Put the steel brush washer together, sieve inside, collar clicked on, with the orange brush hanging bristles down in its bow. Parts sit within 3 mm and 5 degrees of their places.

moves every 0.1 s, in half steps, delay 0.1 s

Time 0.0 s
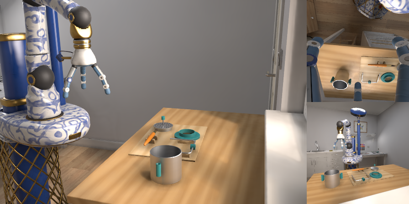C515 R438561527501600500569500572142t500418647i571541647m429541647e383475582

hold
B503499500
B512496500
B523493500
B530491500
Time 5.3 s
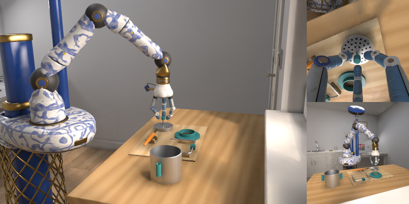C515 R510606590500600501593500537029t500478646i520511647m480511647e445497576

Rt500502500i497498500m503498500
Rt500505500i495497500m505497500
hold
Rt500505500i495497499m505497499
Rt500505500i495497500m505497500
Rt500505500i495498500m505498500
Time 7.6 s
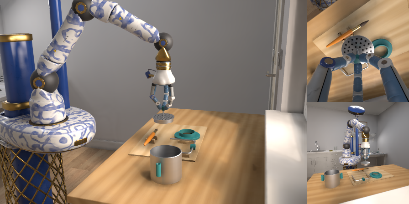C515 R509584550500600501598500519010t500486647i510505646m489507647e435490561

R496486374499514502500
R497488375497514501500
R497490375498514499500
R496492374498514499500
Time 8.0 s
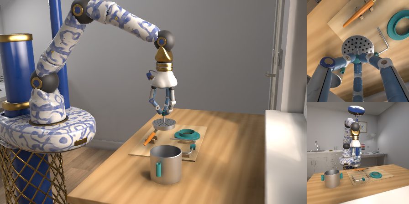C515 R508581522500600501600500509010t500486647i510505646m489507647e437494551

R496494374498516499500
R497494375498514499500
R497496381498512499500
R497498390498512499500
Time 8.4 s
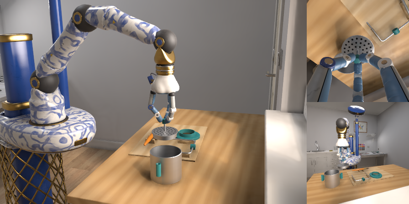C515 R507580494499600500600501498000t500491644i506502644m494502644e441502538

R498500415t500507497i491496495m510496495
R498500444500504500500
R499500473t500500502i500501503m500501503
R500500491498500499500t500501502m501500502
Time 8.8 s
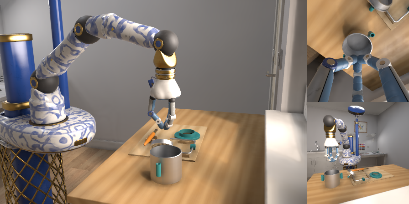C515 R507580480499600501600501494000t500491645i506503645m494503645e444510530

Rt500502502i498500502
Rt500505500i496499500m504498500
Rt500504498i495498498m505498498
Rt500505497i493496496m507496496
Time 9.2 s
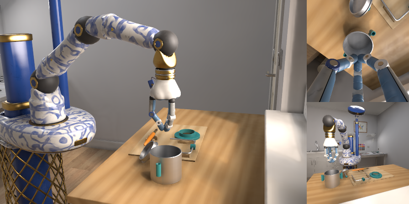C515 R507580480499600500600501494000t500492648i506504648m493504648e444509530

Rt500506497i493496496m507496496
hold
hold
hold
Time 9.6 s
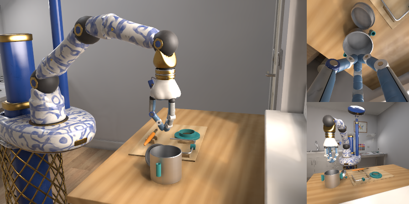C515 R507580480499600500600501494000t500492647i506503647m494503647e444509530

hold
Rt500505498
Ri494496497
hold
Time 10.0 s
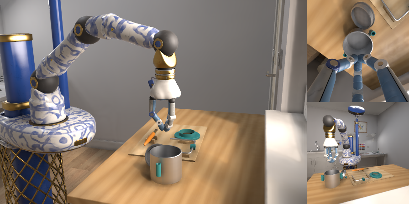C515 R507580480499600500600500494000t500492648i506503647m494503647e444509530

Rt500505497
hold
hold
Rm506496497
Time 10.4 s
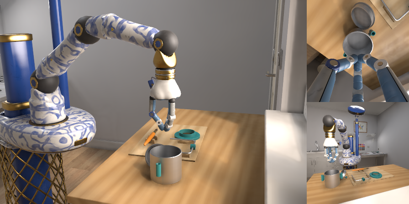C515 R507580480500600500600500494000t500492647i506503648m494503647e444509530

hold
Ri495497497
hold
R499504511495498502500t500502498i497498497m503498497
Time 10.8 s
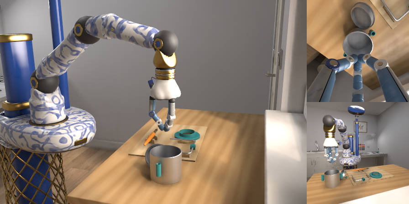C515 R507580480499600500600500494000t500492647i506503647m494503648e444509530

R498512528486496507500t500492499i507504499m493504499
R497520552476492513500t500483499i517510499m483510499
R497528572467488518500t500480500i520512500m480512500
R498532583462486520500t500484500
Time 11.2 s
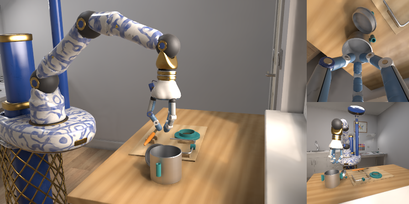C515 R506585490492598483600508500027t500478646i518510646m482510646e445503543

R496534587459484521500
R495538584457484521500
R497538581457486521500
R498534561463488518500i499500500m501500500
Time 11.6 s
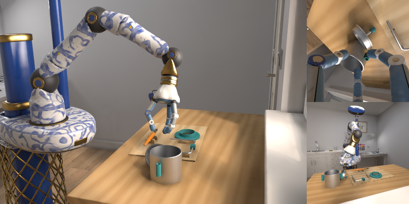C515 R505593508481586453597524506045t500469646i527515647m473515647e449502563

R495530529471490515500t500501500i499500500m501500500
R495522506482494509500
R497510501491498505500
hold
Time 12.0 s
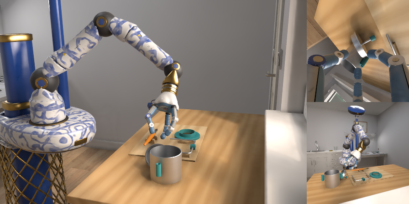C515 R505597511478576439594532506044t500470646i526515647m474515647e453506571

R500500500500500500500
hold
R498508495
R494520488
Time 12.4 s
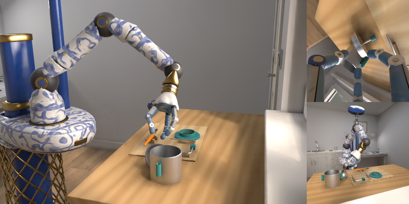C515 R505598511478576439594532506044t500470646i526515647m474515647e453506571

R492528483
R492526483
R494524484
R493520486
